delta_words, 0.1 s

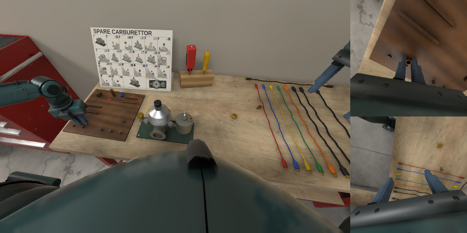R 364 216 213, 0 100 -1, -32 1 95, 75. L -424 493 340, 1 100 1, 98 -1 20, 13. Base. Head 8 53. Camera 1318, 0 80 60, 100 0 0

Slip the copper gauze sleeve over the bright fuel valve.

L right 0 close 3 B500500500
